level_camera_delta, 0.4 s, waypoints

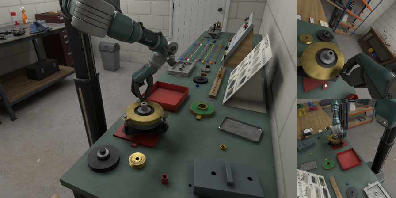R -32 414 729, -1 100 1, -95 0 -31, 5, tips 16 36 124, 24 56 125, 6 57 124, -10 43 56, -22 42 51. Base. Camera 534, -1 51 86, 100 2 0

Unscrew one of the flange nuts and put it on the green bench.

R499499500499502499504t500498501i500502500m500503500r500499500l501499501 B500500500
